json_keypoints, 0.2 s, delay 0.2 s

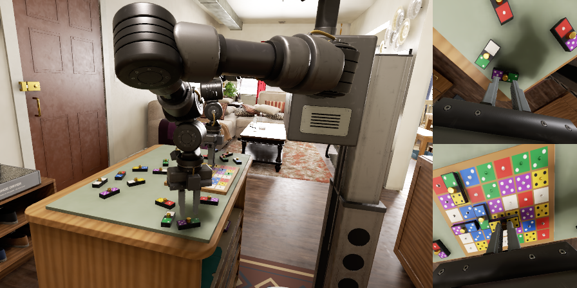R 402 -101 80, 0 0 -100, -4 -100 0, 10. L 372 275 63, 0 0 -100, -83 -55 0, 26. Base. Camera 179 870 413, 20 -95 -25, -97 -22 5
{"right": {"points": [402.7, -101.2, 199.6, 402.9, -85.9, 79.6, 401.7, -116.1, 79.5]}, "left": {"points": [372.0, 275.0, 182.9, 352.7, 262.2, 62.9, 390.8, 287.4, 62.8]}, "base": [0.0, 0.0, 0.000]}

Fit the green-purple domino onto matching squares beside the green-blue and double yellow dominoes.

{"right": {"points": [400.0, -104.4, 174.4, 400.0, -94.0, 54.4, 399.2, -114.2, 54.4]}, "left": {"points": [373.6, 271.2, 163.1, 354.2, 258.5, 43.2, 392.4, 283.7, 43.1]}}
